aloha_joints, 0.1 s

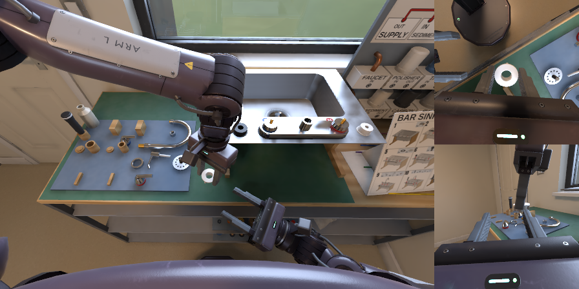R joints -16 67 -55 129 21 33 25, 291 -33 184, 47 86 19, 88 -48 0, 57. L joints 119 9 -114 108 -70 32 -32, 362 28 196, -17 11 -98, 60 80 -1, 41. Torso joints 763. Base. Head 0 53. Camera 129 6 646, 60 0 -80, 0 -100 0
[2.076, 0.166, -1.983, 1.889, -1.223, 0.557, -0.555, 0.37, -0.276, 1.173, -0.964, 2.255, 0.363, 0.576, 0.441, 0.52, 0.763, 0.000, 0.000, 0.000, 0.001, 0.925]

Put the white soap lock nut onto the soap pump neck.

[2.076, 0.164, -1.983, 1.888, -1.224, 0.558, -0.556, 0.28, -0.275, 1.174, -0.963, 2.255, 0.363, 0.575, 0.442, 0.52, 0.763, -0.004, -0.042, 0.002, 0.001, 0.924]
